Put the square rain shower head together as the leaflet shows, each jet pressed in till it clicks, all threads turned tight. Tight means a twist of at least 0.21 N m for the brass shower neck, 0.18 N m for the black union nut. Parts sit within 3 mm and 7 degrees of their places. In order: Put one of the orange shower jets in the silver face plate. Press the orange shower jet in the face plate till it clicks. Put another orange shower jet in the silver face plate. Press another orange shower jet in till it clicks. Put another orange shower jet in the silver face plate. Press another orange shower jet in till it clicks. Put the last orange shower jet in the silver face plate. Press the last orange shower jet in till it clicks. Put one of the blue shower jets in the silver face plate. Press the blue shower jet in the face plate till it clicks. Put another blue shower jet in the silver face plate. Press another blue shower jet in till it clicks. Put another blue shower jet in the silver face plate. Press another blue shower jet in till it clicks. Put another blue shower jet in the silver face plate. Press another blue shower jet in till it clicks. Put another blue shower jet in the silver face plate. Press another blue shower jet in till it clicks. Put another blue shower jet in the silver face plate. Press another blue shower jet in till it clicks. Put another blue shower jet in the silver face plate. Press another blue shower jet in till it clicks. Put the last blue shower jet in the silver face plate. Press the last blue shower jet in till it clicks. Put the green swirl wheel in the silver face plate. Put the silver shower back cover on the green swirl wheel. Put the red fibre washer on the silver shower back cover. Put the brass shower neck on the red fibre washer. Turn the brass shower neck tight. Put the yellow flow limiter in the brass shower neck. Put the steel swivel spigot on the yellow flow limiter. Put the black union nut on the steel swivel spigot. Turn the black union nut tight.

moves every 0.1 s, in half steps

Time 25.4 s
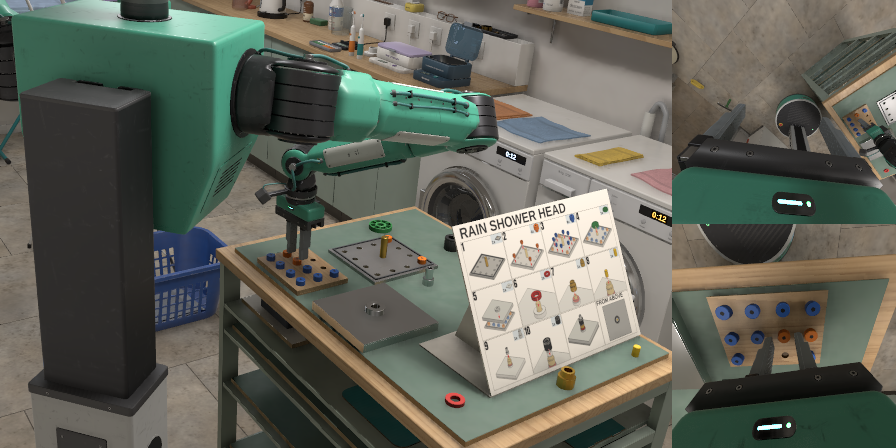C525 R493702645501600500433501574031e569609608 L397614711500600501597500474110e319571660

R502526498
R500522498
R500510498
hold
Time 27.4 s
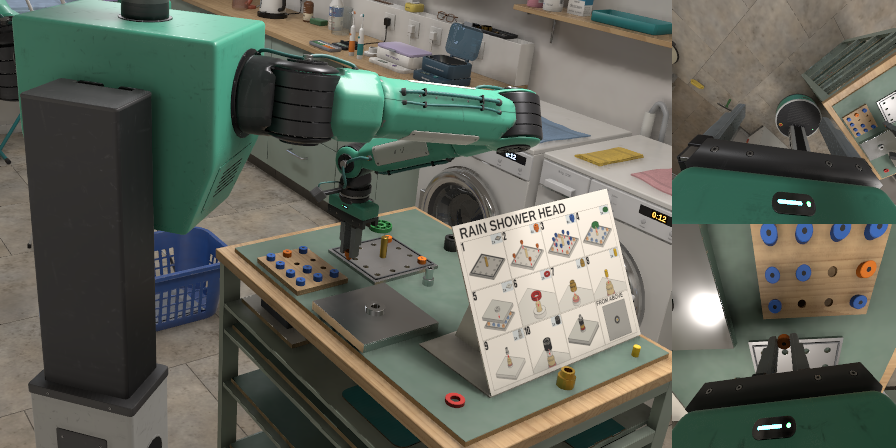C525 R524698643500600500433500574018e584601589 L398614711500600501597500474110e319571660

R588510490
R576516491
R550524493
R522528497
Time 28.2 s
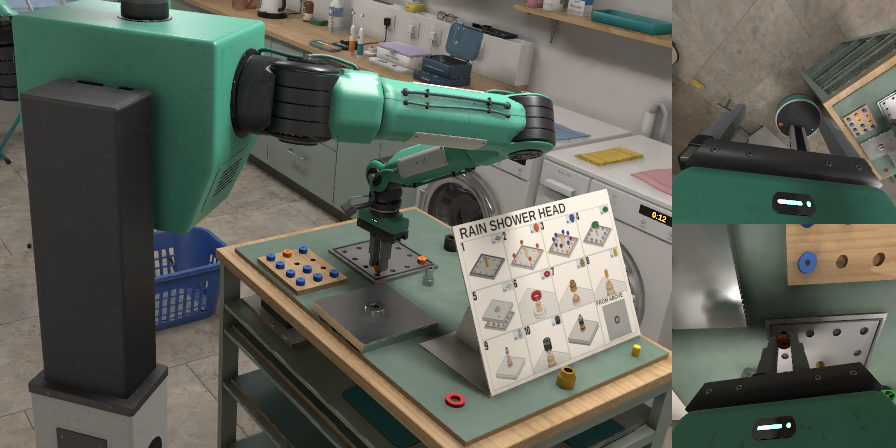C525 R538704641501600499433501574018e588600580 L398614711500600501597500474110e319571660

R499498496
hold
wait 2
R497498497
hold
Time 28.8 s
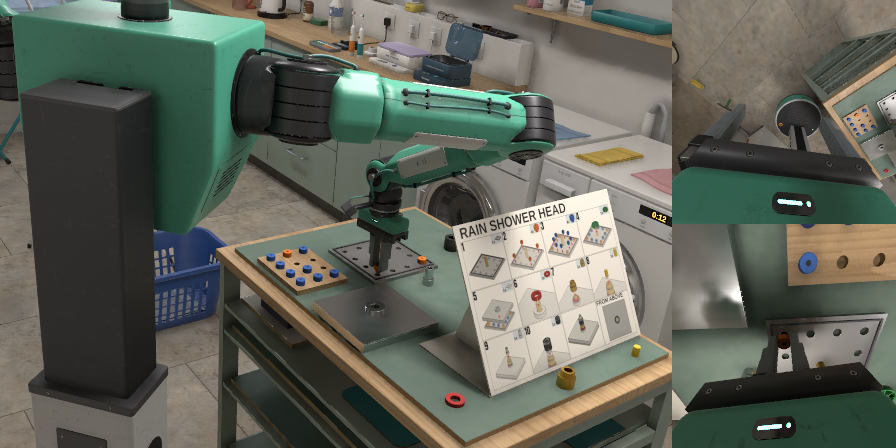C525 R538704641501600499433501574018e588600580 L398614711500600501597500474110e319571660

hold
hold
R500504498
R500510498502502500500
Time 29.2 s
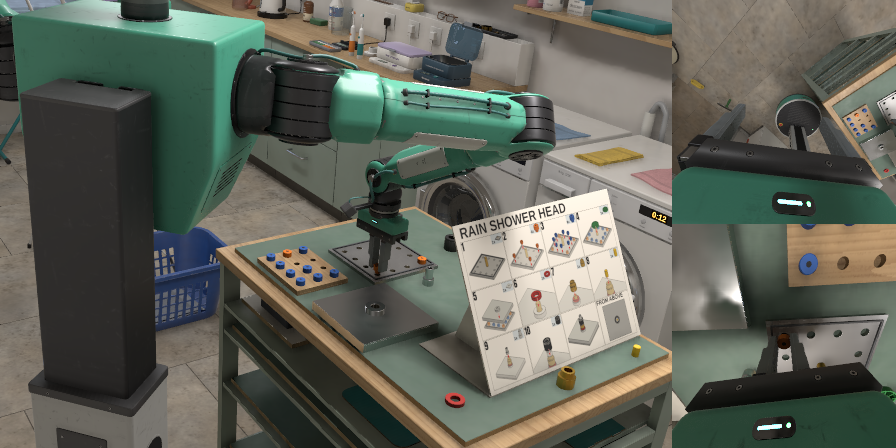C525 R538705641501600500433501574018e588600580 L398614711500600501597500474110e319571660

R500510498502516500500
R500506498500530500500
R500504498500538502500
R500504498500536502500
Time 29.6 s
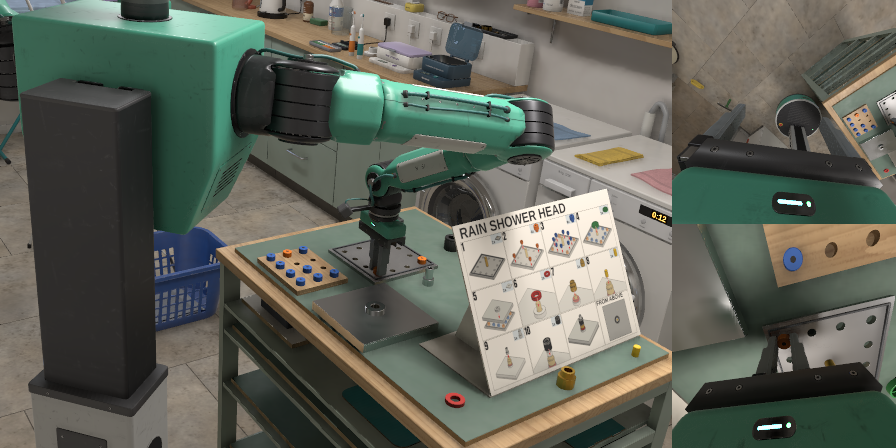C525 R538707641500600500450500587018e587602579 L398614711500600501597500474110e319571660

R500500498500524500500
hold
hold
hold
R500500498500500500510
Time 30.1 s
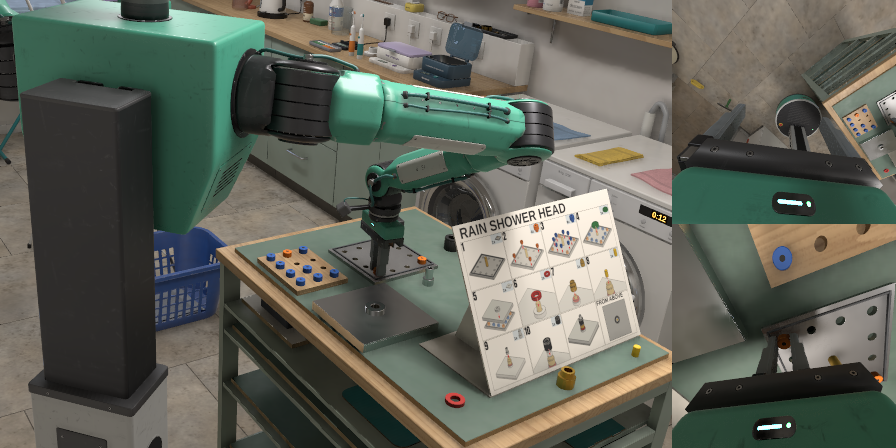C525 R538707641500600500457500590018e587603579 L398614711500600501597500474110e319571660

R500500498500500500509
R500498498
hold
R500490498
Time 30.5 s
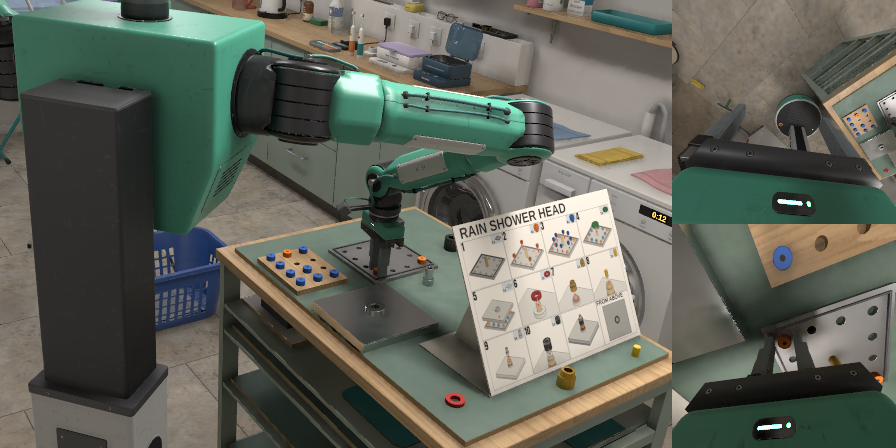C525 R538707641500600500457500590027e587603579 L398614711500600501597500474110e319571660

R500478498
R498478498
R498490498
R500500498
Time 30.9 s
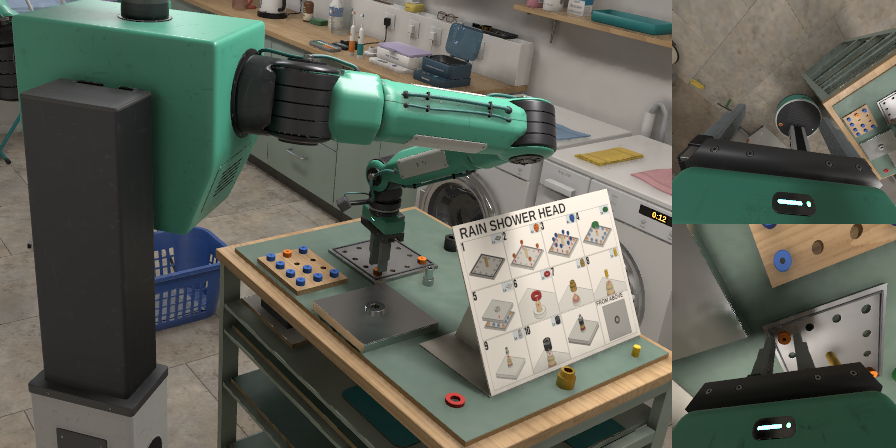C525 R538704641500600500457500590027e588602578 L398614711500600501597500474110e319571660

R500502498500500500482
R500500498
hold
hold
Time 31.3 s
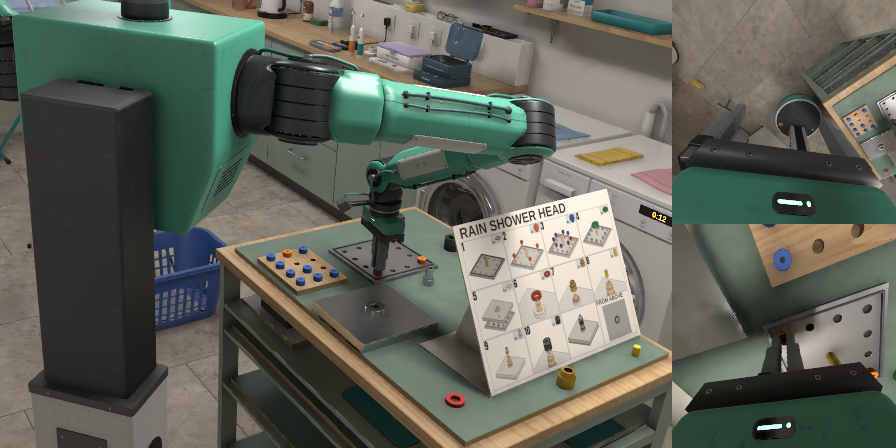C525 R538704641500600500457500590009e588602578 L398614711500600501597500474110e319571660

R500500498
R500508498
R500518498
R500520498
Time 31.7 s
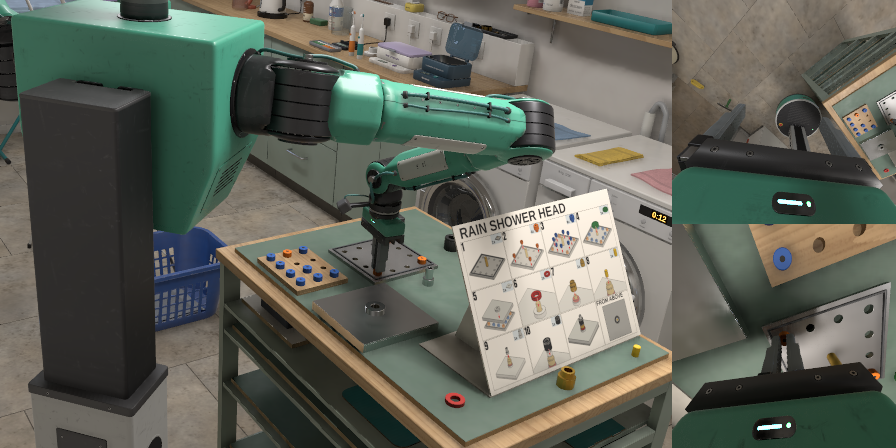C525 R538705641500600500457500590009e588602578 L397614711500600501597500474110e319571660

R500528498e493508516
R500528498
R500528498
hold
